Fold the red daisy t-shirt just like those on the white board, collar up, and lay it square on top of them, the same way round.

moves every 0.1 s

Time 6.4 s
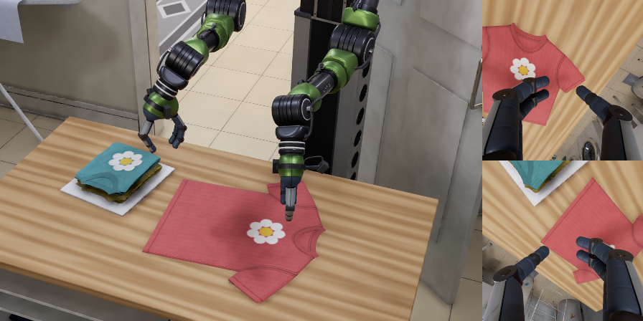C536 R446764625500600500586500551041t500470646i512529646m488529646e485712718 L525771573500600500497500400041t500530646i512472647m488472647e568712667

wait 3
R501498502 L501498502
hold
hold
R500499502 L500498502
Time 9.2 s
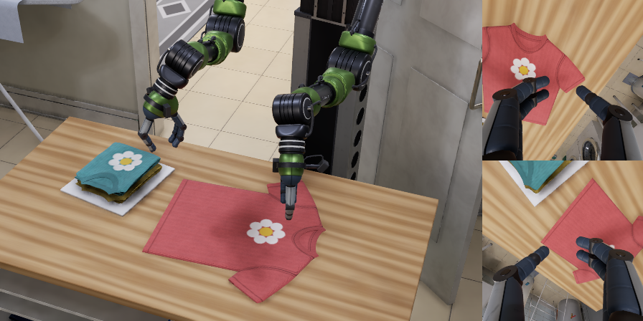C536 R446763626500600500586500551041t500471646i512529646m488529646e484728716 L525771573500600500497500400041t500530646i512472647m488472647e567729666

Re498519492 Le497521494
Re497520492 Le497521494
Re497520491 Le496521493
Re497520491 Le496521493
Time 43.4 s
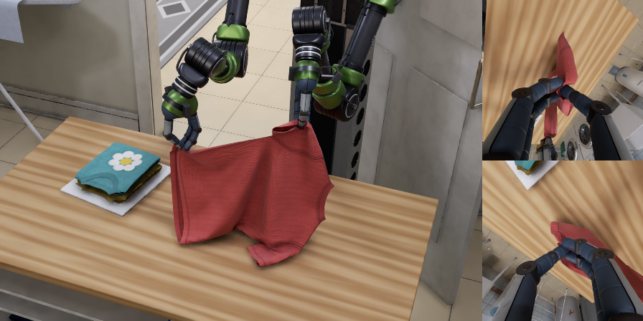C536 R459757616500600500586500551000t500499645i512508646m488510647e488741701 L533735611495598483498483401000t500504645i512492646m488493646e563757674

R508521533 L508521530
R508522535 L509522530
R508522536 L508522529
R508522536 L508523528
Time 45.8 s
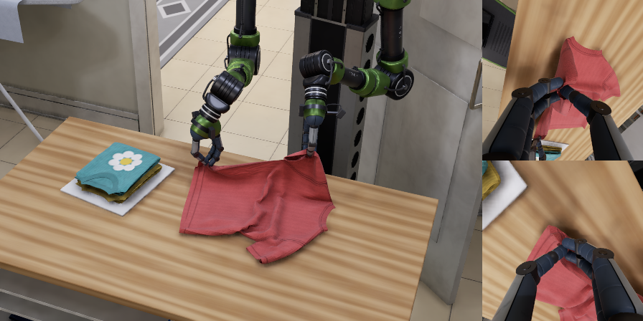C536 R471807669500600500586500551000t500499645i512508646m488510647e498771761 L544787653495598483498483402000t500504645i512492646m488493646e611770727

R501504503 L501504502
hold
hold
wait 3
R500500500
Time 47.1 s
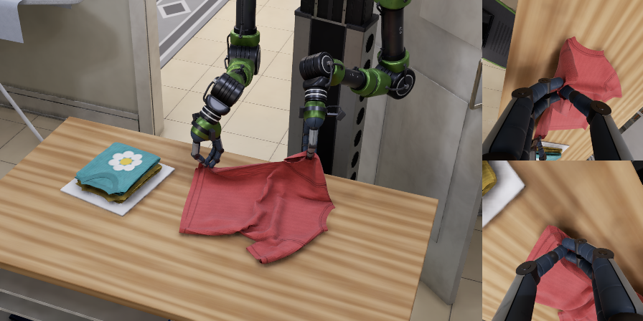C536 R471809669500600500586500551000t500499645i512508646m488510647e498772761 L544788654495598483498483402000t500504645i512492646m488493646e612769727

R500500500 L499502496501500500500
R499501498 L497505491
R498501497500499500500 L496507487502500499500
R498502495 L494511482503500499500
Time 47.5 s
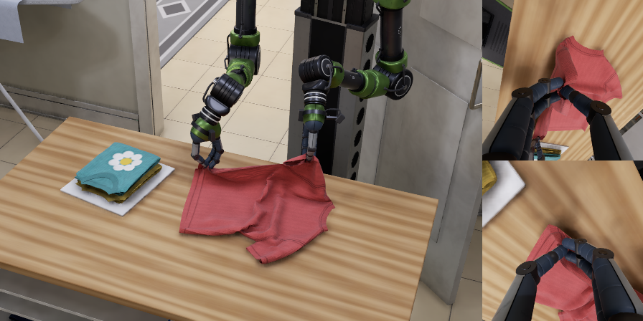C536 R471809668500600500586500551000t500499645i512508646m488510647e498771761 L544789651495599484498484401000t500504645i512492646m488493646e610770726

R497503495 L493514478504499499500
R497504494499499500500 L492516477504499499500
R497504494 L493518477504499499500
R498505494 L493520478504499499500
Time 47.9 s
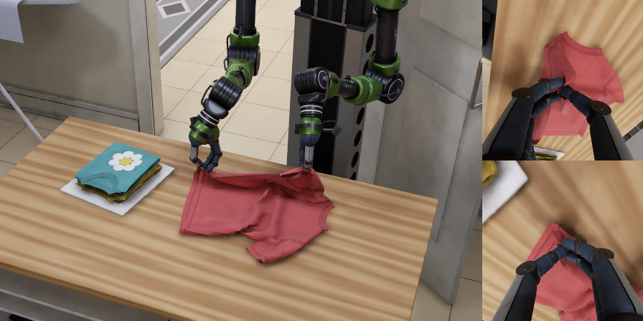C536 R470811666500600500585500552000t500499645i512508646m488510647e497771759 L541795643497599489499489401000t500504645i512492646m488493646e603771722

R498505495500499500500 L494521479504499499500
R498506496 L494523481504499499500
R498506496 L494524482504499499500
R498507497500499501500 L494525483504499499500
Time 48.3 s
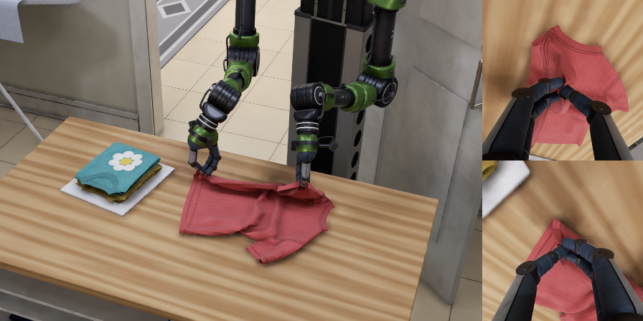C536 R469813664500600500585500553000t500499645i512508646m488510647e497771758 L539802637498600494500494400000t500504645i512492646m488493646e597772718

R498507497 L495525485503499499500
R498506498500499500500 L496523488503499499500
R499505498 L497521491
R499504499 L498515493502500500500
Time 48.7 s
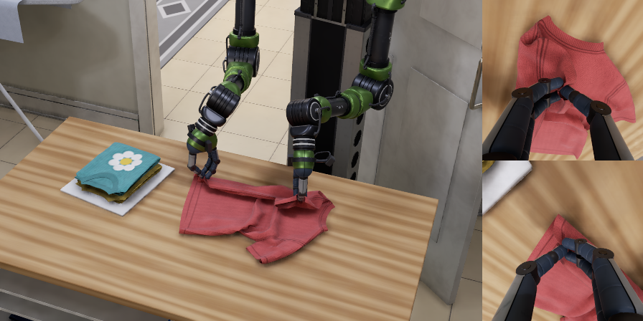C536 R468815663500600500584500554000t500499645i512508646m488510647e497771757 L538810632499600498501498400000t500504645i512492646m488493646e594772714

L499510496
L499505498501500500500
hold
hold
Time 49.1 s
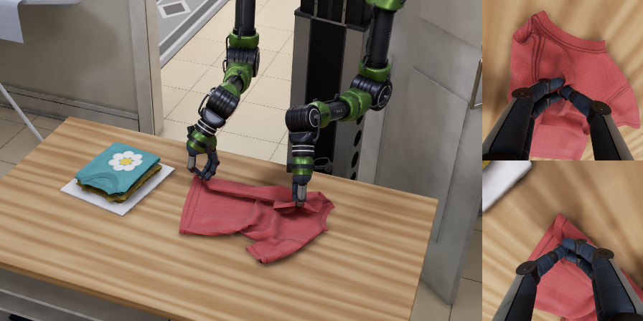C536 R468816663500600500584500554000t500499645i512508646m488510647e497771757 L537813631499600500501500400000t500504645i512492646m488493646e593772713

hold
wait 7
R500501499 L500501500
R500503498 L500503498
R499505495 L499506495
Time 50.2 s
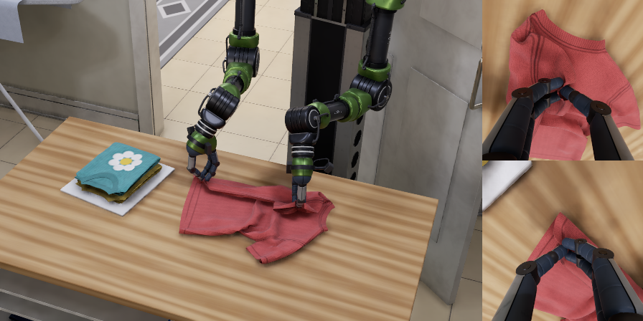C536 R468816662500600500584500554000t500499645i512508646m488510647e497771756 L537814630499600500501500400000t500504645i512492646m488493646e593772713

R499507494 L498508493
R498508493 L497510492
R498509493 L497510491
R499507494 L498509493
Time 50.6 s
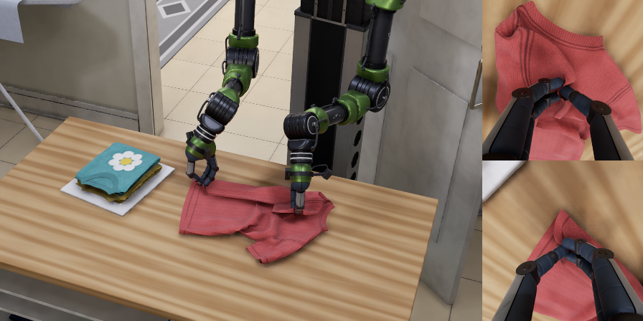C536 R468819659500600500584500554000t500499645i512508646m488510647e496771754 L536817627499600500501500400000t500504645i512492646m488493646e591772711

R499505496 L499507495
R500503498
L500501499
hold
hold
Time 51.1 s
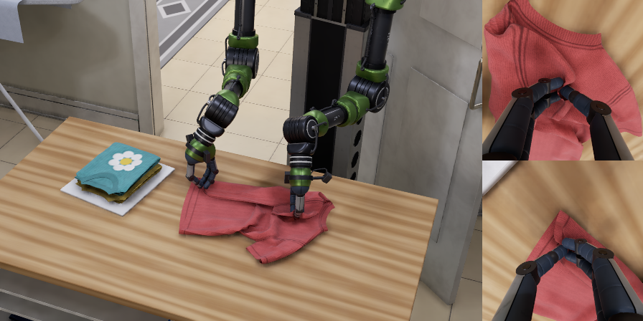C536 R467820658500600500584500554000t500499645i512508646m488510647e496770753 L536819626499600500501500400000t500504645i512492646m488493646e591772710

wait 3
R498499499t500526482i500479489m500477488 L500499498t500473481i500522488m500521489
R496499498t500506493i500495495m500493495 L500499496t500492493i500505496m500504496
R494499497t500481500i500514500m500512499 L500499494t500516499i500486499m500485500
R494500497t500474501i500520500m500519500 L501500493t500525500i500479500m500478501
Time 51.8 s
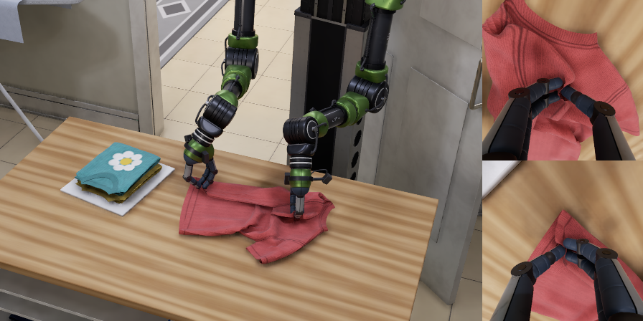C536 R466820657500600500584500554005t500491644i512513645m488513645e496770752 L536819624499600500501500400005t500510644i512488645m488488645e590772709

R494500497t500470502i500522502m500521501 L501500493t500528501i500477501m500477501
R494500497t500484501i500512501m500512501 L501500494t500515501i500487501m500487501
R494499497t500494500m500504500 L500499494i500496500m500496500
R494499497 L500499494t500499500
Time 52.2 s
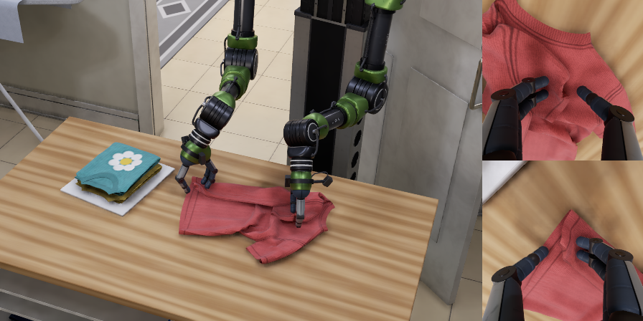C536 R464820656500600500584500554042t500469645i512529647m488529646e495770751 L536819622499600500501500400043t500531645i512471646m488471646e589772708

R496499498t500501500 Lt500499500
L500499498
hold
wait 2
R500497501 L500497501
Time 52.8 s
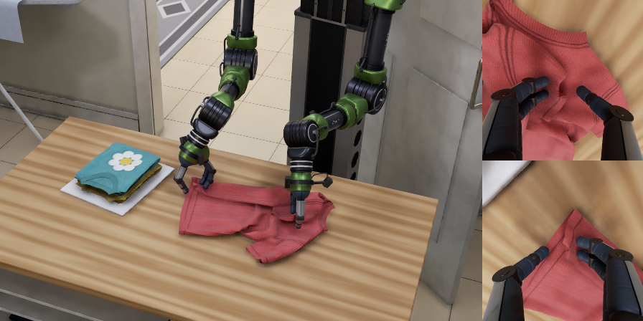C536 R463820656500600500584500554041t500470645i512529647m488529646e495770750 L536819621499600500501500400042t500530645i512471646m488471646e589771707

R500494500500499500500 L500495500500499500500
R500489499 L499490499
R500484496 L498485497500498500500
R500480490500498500500 L495480493500497500500
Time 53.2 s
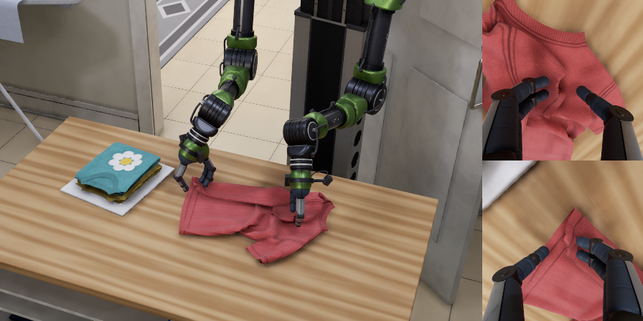C536 R463818655500600500584500554041t500470645i512529647m488529646e495769749 L536816620499600500502500400042t500530645i512471646m488471646e588771706

R500477483 L492478488500496500500
R500479476500497500500 L488479482500495500500
R500482471 L486483477500495500500
R499486467500497500500 L483487474500495500500
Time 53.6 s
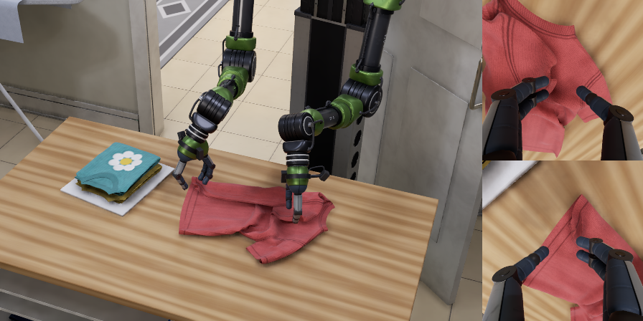C536 R463811648500600500582500557041t500470645i512529647m488529646e494767742 L532810615499600500507500400041t500530645i512471646m488471646e583770700

R499490465 L482491472500495500500
R499494464499497500500 L481494472500495500500
R499497464 L481498472499495500500
R499500464499497500500 L482501472499495500500
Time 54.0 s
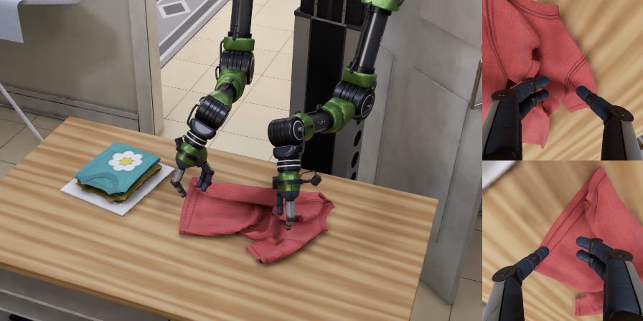C536 R463809636500600500581500559041t500470645i512529647m488529646e492763731 L526808605499600500513500401041t500530645i512471646m488471646e576767690

R499502463 L482504472499495500500
R500506464500497500500 L482507472500495500500
R500509465 L482511473500495500500
R499512468500497501500 L484514476500495500500
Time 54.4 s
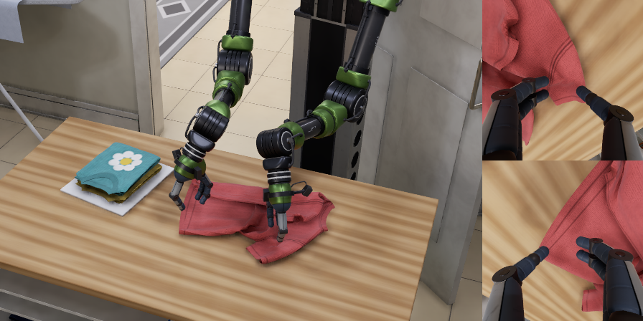C536 R463811623500600500579500562041t500470645i512529647m488529646e491757720 L520810595500600500519500402041t500530645i512471646m488471646e569762681

R499515472 L486516479499495500500
R500516479499498500500 L490517485499496500500
R500516486499498500500 L493516490499497500500
R500513493 L496513495
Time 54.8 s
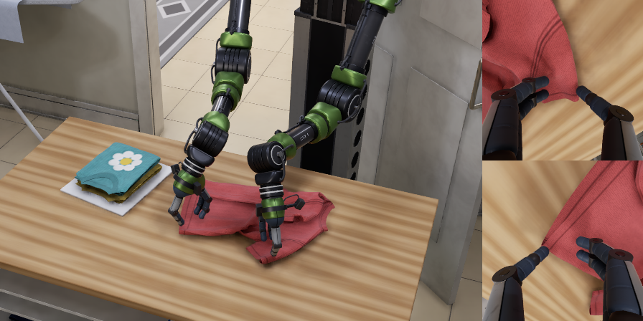C536 R463816615500600500577500563041t500470645i512529647m488529646e490751711 L516816589500600500523500403041t500530645i512471646m488471646e565758676

R500509497 L498509498500498501500
R500505500
hold
L500500501
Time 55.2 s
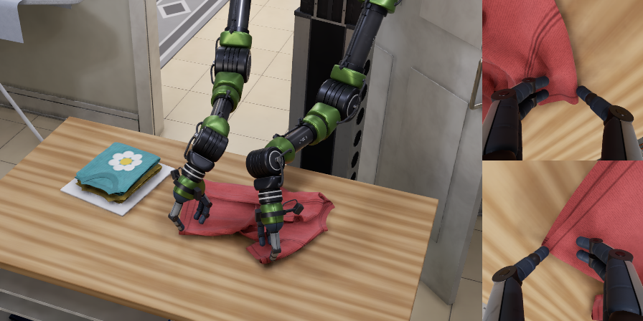C536 R463819614500600500577500564041t500470645i512529647m488529646e490750710 L516819588499600500525500403041t500530645i512471646m488471646e564758674

hold
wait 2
R501502500 L500501501
R501504498 L501504500
R502507496 L501506499
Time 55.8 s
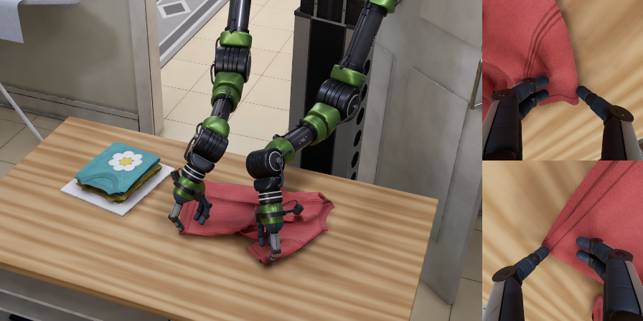C536 R463820614500600500577500564041t500470645i512529647m488529646e490749710 L516819588499600500525500403041t500530645i512471646m488471646e564758674

R502507495 L501508499
R502508495 L501508499
R501507496 L501507499t500495500i500503500m500504500
R501504498 L501505500t500491498i500506499m500507499
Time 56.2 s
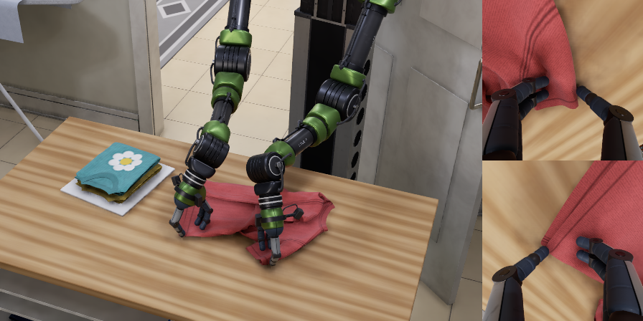C536 R463823611500600500577500564041t500470645i512529647m488529646e490746706 L516822587499600500525500403040t500529645i512472646m488472646e564757674

Lt500490498i500508499m500508499
hold
Lt500498500i500503500m500503500
hold
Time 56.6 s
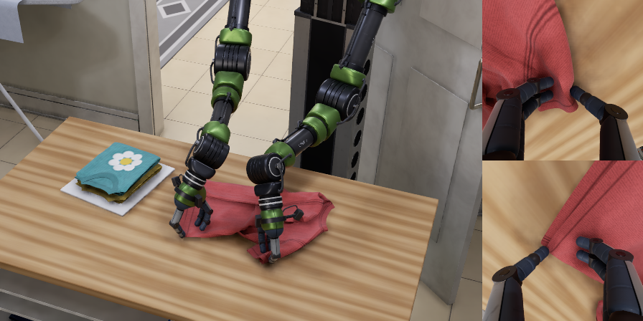C536 R463823611500600500577500564041t500470645i512529646m488528646e490746706 L516823587499600500525500403025t500520644i512478645m488479645e564757673

Rm500500501 Lt500502502i500500501
Rt500504500i500496500m500497500 Lt500499500i500502500m500502500
Rt500505500i500495500m500496500 Lt500488496i500510498m500510498
Rt500505500m500495500 Lt500476489i500519493m500519493
Rt500505500i500496500 Lt500473486i500523491m500523491
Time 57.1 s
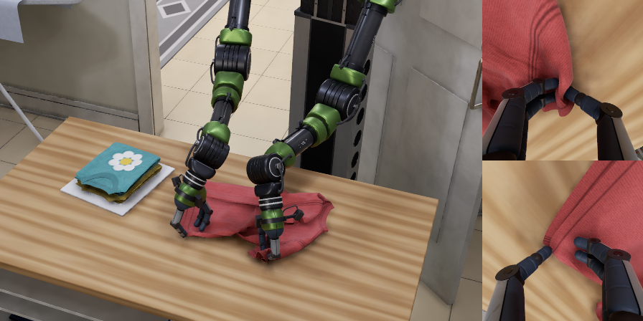C536 R464823611500600500577500564033t500475645i512525646m488525646e490746706 L516823587499600500525500403000t500506639i512489642m488490642e564757673

Rt500505500i500496500m500496500 Lt500480489i500519492m500519492
Rt500505500i500496500m500496500 Lt500484492i500516494m500516494
Rt500505500i500496500m500496500
Rt500505500i500496500m500496500 Lm500516493
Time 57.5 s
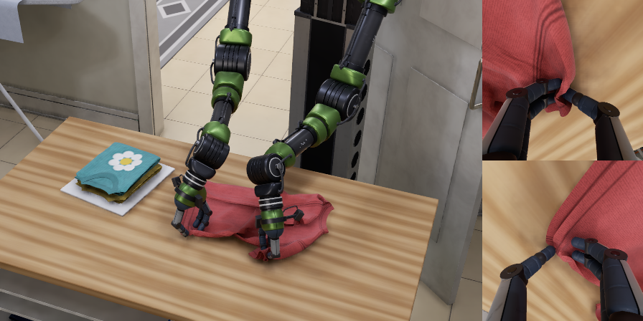C536 R464823611500600500577500564023t500481645i512521646m488521646e490746706 L516823587499600500525500403000t500506639i512491643m488491643e564757673

Rt500505500i500496500m500496500 L500499501t500482490i500517493m500517492
Rt500505500i500496501m500496501
Rt500505500i500496501m500496501 Lm500518492
Rt500505500i500496500m500496500 Lt500481490i500517492
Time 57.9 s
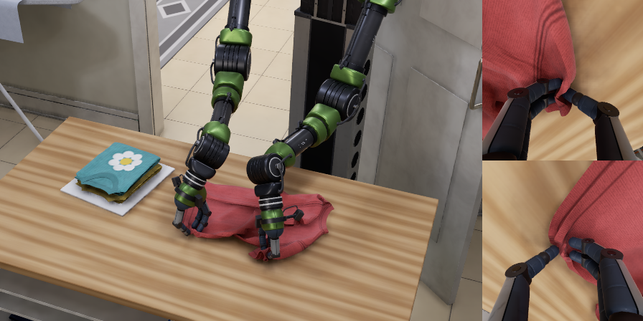C536 R464822611500600500577500564013t500487645i512517647m488517647e490746706 L516823587499600500525500403000t500506640i512492643m488492644e564757673

Rt500505500i500495500m500495500
Rt500505500i500495500m500495500 Lt500480489i500518491m500518491
Rt500505500i500495500m500495500
Rt500505500i500495500m500495500 Lm500519490
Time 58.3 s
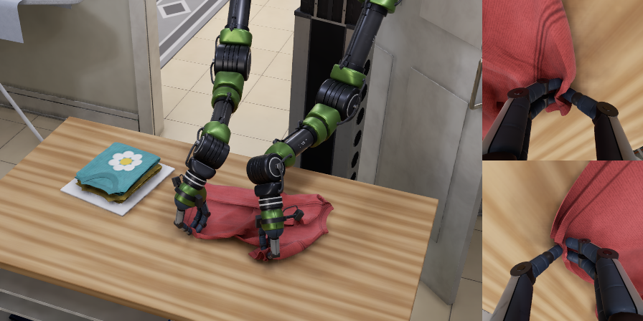C536 R464823611500600500577500564003t500492646i512512647m488512647e490746706 L516823587499600500525500403000t500505640i512491644m488491644e564757673

Rt500505500i500495500m500495500
Rt500506500i500495500m500495500
Ri500494500m500494500
Rt500502498i500498499m500493499
Rt500515492i500489495m500489495
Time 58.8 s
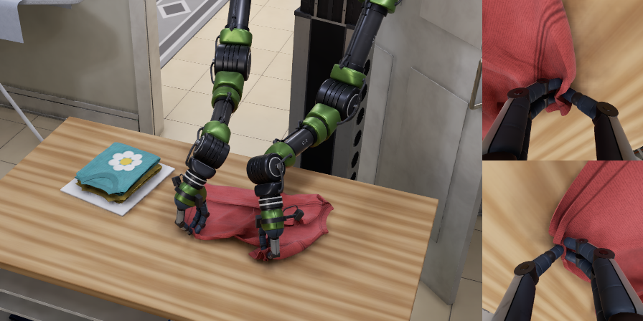C536 R464822611500600500577500564000t500493647i512510647m488509648e490746706 L516823587499600500525500403000t500505640i512491644m488491644e564757673

Rt500527484i500479490m500480490
Rt500535476i500473486m500473485
Ri500474486m500474485
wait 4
R500501502 L500498501
R499499502 L500497501
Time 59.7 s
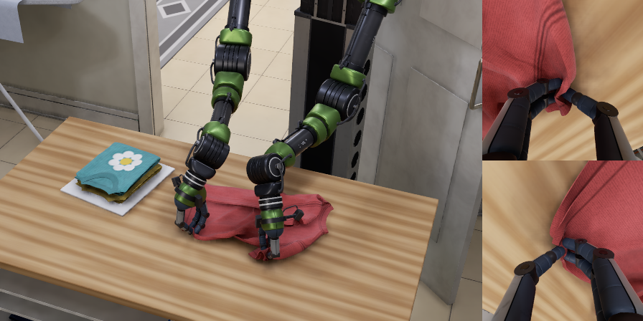C536 R463823611500600500577501564000t500496646i512508646m488508647e490746706 L516823587499600500525500403000t500505640i512491644m488491644e564757673

R498497502 L501494500
R497495502 L502492499
R495493502 L504490497
R494493502m500474486 L506491496
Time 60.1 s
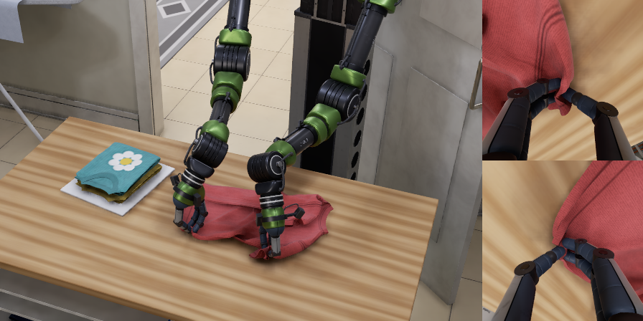C536 R462821611500600500577500564000t500496646i512508646m488508646e489746706 L517821587499600500525500403000t500505640i512491644m488491644e564757674

R493494502 L507492495
R492495502 L508494494
R492496501 L508495494
R492496501 L508496494
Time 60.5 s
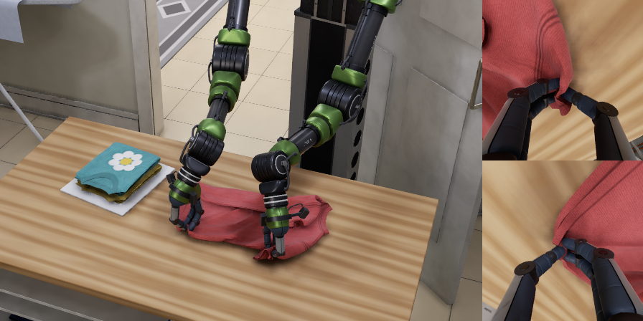C536 R460820611500600500577500564000t500496646i512508646m488508646e488746706 L519819584499600500525500403000t500505640i512491644m488491644e565757673

R493497501 L506496495
L504497497
R497498501 L503498499
hold
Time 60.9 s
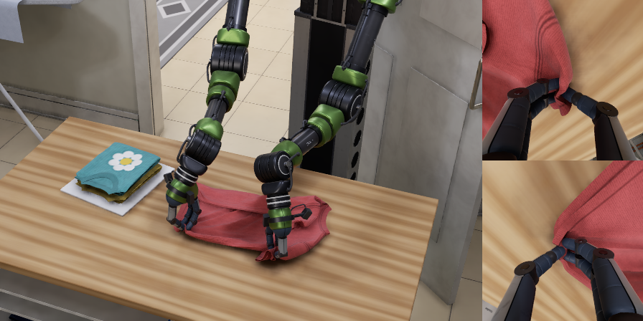C536 R458819611500600500577500564000t500496646i512508646m488508646e487746706 L521818583499600500525500403000t500505640i512491644m488491644e565757672

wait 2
Li500519491
L500499501
hold
Lt500480488
R500499502499500500500 L500498501499500500500
R500498502 L500496501
R500496503498500500500 L501492503498501500500
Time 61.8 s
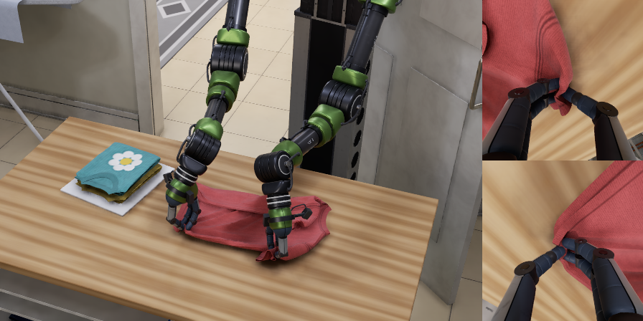C536 R458819611500600499577501564000t500496646i512508646m488508646e487746706 L521818583499600499525500403000t500505640i512492644m488491644e566757672

R501494503497500501500 L501488504497501500500
R501493504495500501500 L502483507495502501500
R502492506494500502500 L502479510494502501500
R502491509493500502500 L504476516493503502500
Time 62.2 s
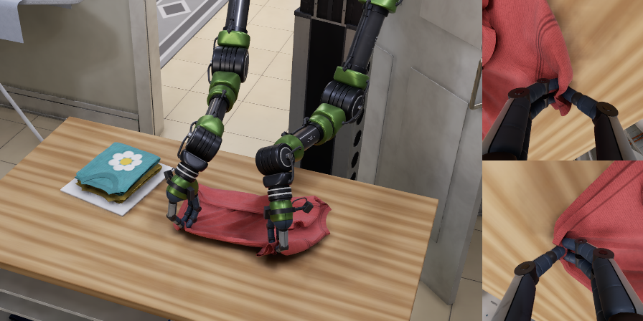C536 R458818612499600495577504564000t500496646i512508646m488508646e488750710 L521813584499600495523495403000t500505640i512492644m488491644e567759676

R503489512492500502500 L505474522492503502500
R503489515491500502500 L507475529491503502500
R504490518491500502500 L508476534491503501500
R505491521491500502500 L509480539491503501500
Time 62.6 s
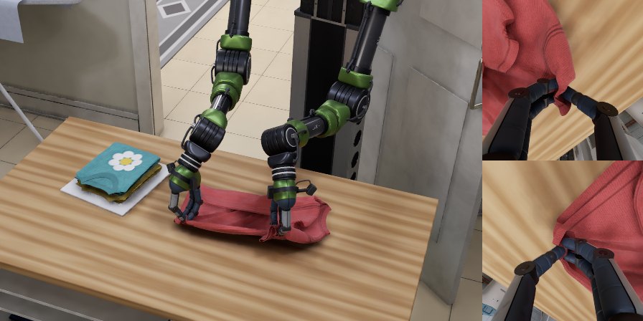C536 R459814616496599485577512563000t500496646i512508646m488508646e490757720 L523805592496599485520486403000t500505640i512492644m488491644e573765686

R505492522491500502500 L510483542491503501500
R505494523491500502500 L511488545491503502500
R505496524491500502500 L511492546491503502500
R505498524491500502500 L511497546491503501500
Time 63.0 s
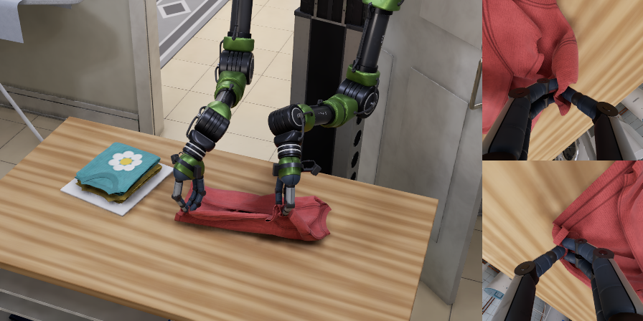C536 R460812623494597475576520561000t500496646i512508646m488508646e492764733 L526801607494597475517476404000t500505640i512492644m488491644e582770701

R505500523491500502500 L511502545491503501500
R505502522491500502500 L510507542491503501500
R505504520491500502500 L510511540491503501500m500520491
R505506518491500502500 L509516535491503501500
